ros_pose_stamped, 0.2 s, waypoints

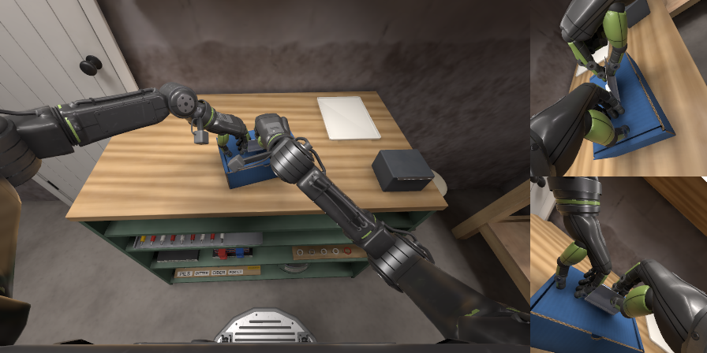R 554 9 144, 51 12 -85, 83 19 53, 0, tips 15 40 124, 24 50 125, 6 51 125, -10 42 56, -22 41 51. L 559 87 93, 6 2 -100, -40 92 -1, 20, tips 15 -29 124, 21 -65 125, 4 -64 126, -13 -65 122, -28 -67 110. Base. Head 0 52. Camera 98 1 559, 62 0 -79, 0 -100 0
right_pose: {position: {x: 0.5544, y: 0.0092, z: 0.1442}, orientation: {x: 0.598, y: 0.753, z: 0.216, w: 0.169}}
right_gripper: {position: 0.0000}
right_thumb: {thumb_x: 0.0150, thumb_y: 0.0396, thumb_z: 0.1236}
right_index: {index_x: 0.0240, index_y: 0.0504, index_z: 0.1253}
right_middle: {middle_x: 0.0057, middle_y: 0.0506, middle_z: 0.1246}
right_ring: {ring_x: -0.0099, ring_y: 0.0422, ring_z: 0.0561}
right_little: {little_x: -0.0218, little_y: 0.0412, little_z: 0.0513}
left_pose: {position: {x: 0.5588, y: 0.0874, z: 0.0931}, orientation: {x: -0.202, y: 0.979, z: 0.002, w: 0.031}}
left_gripper: {position: 0.0203}
left_thumb: {thumb_x: 0.0153, thumb_y: -0.0293, thumb_z: 0.1244}
left_index: {index_x: 0.0210, index_y: -0.0647, index_z: 0.1252}
left_middle: {middle_x: 0.0043, middle_y: -0.0645, middle_z: 0.1257}
left_ring: {ring_x: -0.0128, ring_y: -0.0647, ring_z: 0.1217}
left_little: {little_x: -0.0278, little_y: -0.0675, little_z: 0.1096}
base: {forward: 0.0000, left: 0.0000, turn_left: 0.000}
head: {pan: -0.001, tilt: 0.902}

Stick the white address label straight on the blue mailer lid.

right_pose: {position: {x: 0.5565, y: 0.0089, z: 0.1510}, orientation: {x: 0.598, y: 0.753, z: 0.216, w: 0.169}}
right_thumb: {thumb_x: 0.0161, thumb_y: 0.0518, thumb_z: 0.1193}
right_index: {index_x: 0.0222, index_y: 0.0447, index_z: 0.1227}
right_middle: {middle_x: 0.0056, middle_y: 0.0452, middle_z: 0.1218}
right_ring: {ring_x: -0.0107, ring_y: 0.0429, ring_z: 0.0555}
right_little: {little_x: -0.0216, little_y: 0.0418, little_z: 0.0506}
left_pose: {position: {x: 0.5589, y: 0.0878, z: 0.0883}, orientation: {x: -0.201, y: 0.979, z: 0.001, w: 0.031}}
left_thumb: {thumb_x: 0.0143, thumb_y: -0.0292, thumb_z: 0.1244}
left_index: {index_x: 0.0208, index_y: -0.0641, index_z: 0.1250}
left_middle: {middle_x: 0.0043, middle_y: -0.0645, middle_z: 0.1258}
left_little: {little_x: -0.0278, little_y: -0.0673, little_z: 0.1095}
base: {forward: 0.0000, left: 0.0001, turn_left: 0.000}
head: {pan: 0.000, tilt: 0.900}
